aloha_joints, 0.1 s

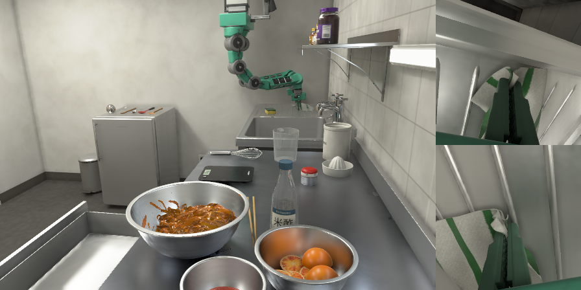R joints -31 5 28 62 142 109 -93, 465 30 891, 11 0 -99, -99 2 -11, 2. L joints 3 -23 37 86 147 104 -123, 453 260 913, 25 1 -97, 97 4 25, 3. Torso joints 588. Base. Camera 332 -2599 1360, -19 94 -27, 98 19 -3
[0.051, -0.395, 0.653, 1.498, 2.573, 1.811, -2.150, 0.03, -0.545, 0.090, 0.490, 1.082, 2.472, 1.906, -1.621, 0.02, 0.588, 0.000, 0.000, 0.000]

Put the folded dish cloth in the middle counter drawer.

[0.049, -0.387, 0.659, 1.490, 2.560, 1.832, -2.158, 0.06, -0.542, 0.091, 0.493, 1.079, 2.470, 1.916, -1.634, 0.00, 0.588, 0.000, 0.000, 0.000]
